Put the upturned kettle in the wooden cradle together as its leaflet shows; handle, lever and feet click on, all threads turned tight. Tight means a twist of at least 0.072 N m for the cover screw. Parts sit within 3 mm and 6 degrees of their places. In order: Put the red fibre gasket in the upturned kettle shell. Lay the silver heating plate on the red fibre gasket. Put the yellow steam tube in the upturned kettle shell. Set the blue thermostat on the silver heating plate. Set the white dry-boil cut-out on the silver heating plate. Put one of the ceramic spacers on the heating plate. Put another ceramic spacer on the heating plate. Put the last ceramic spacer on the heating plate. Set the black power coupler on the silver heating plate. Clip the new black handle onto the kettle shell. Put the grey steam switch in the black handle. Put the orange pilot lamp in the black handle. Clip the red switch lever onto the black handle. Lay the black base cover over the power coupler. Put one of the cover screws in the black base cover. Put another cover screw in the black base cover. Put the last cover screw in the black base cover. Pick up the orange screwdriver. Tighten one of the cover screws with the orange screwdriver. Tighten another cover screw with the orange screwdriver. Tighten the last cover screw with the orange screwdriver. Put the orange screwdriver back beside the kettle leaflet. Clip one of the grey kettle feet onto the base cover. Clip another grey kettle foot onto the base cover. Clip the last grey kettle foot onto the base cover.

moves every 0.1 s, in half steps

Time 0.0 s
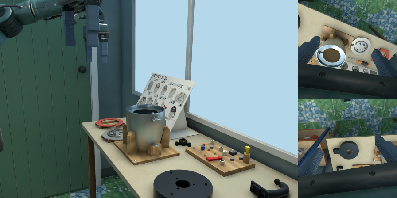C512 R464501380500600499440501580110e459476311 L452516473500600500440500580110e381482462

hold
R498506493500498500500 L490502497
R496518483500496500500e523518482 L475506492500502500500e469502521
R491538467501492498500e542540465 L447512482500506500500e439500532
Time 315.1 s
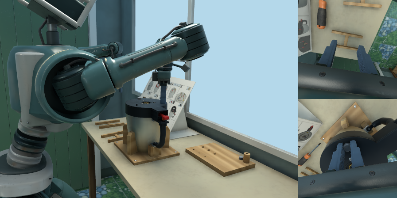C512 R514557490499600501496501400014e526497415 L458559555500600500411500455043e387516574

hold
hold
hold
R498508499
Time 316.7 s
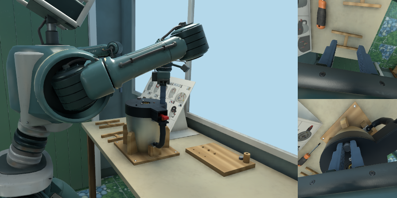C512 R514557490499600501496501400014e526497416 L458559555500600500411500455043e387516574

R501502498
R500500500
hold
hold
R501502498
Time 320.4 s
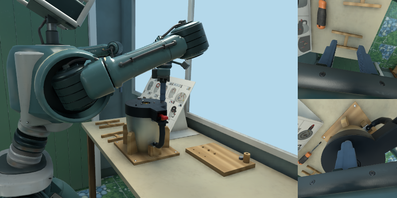C512 R513554490499600501496501400000e525496415 L458559555500600500411500455043e387516574

R501524498
R501528498
R500530500
R500534500496500502500
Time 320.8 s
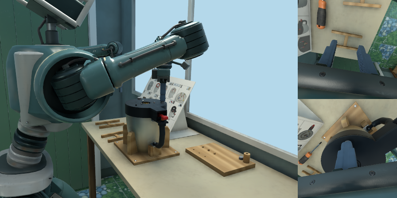C512 R514554490500600502496502400000e526496415 L457559555500600501411500455043e387516574

R502502501499500502500
R500502500499500502500
hold
R498502499
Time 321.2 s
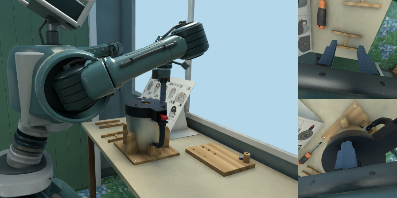C512 R514554491499600501495501400000e525496415 L458559555500600500411500455043e387516574

hold
hold
R500488497497500500522
R500476497497498500500
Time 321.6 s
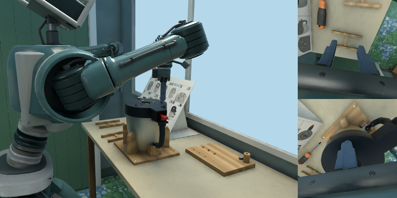C512 R514553490499600500496500400000e525496415 L458559555500600500411500455043e387516574

R508476496500484500500
R521490491499466502500
R549512481499448502500
R574530474498434499500
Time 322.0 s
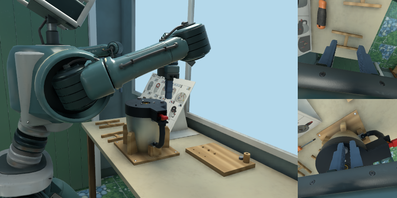C512 R521552487499600499525499403016e526497413 L458559555500600500411500455043e387516574

R589544465498428499500
R593554461498428499500
R596558458498428499500
R594560456498426499500
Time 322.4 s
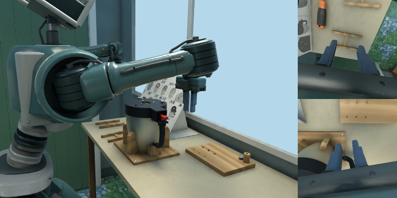C512 R541564479500600497571498430022e531507406 L458559555500600500411500455043e387516574

R593560458498424499500
R594558459500424497500
R596556460500426497500e506528484
R595556462500428497500
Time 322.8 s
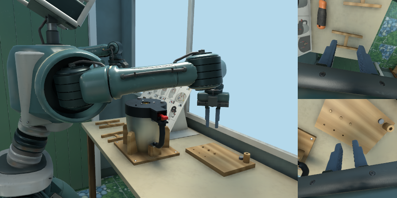C512 R562577470502600497597497478022e533515401 L458559555500600500411500455043e387516574

R595556465501430496500
R595556468501432496500
R590554471501432496500
R575548479501436496500
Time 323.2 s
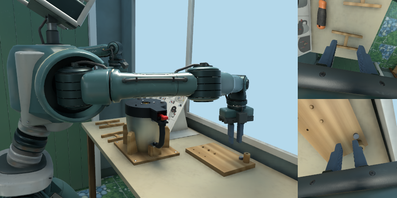C512 R581589463505600500596495527022e533523403 L458559555500600500411500455043e387516574

R547534487501452496500
R521518497501468498500
R506506502501484498500
hold
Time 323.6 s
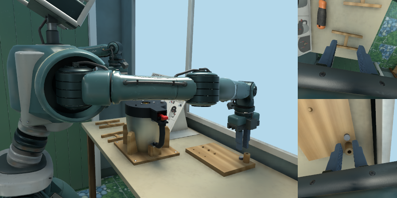C512 R586593462506600501589494546022e533526405 L458559555500600500411500455043e387516574

R500500500
hold
R500502500
R499514502
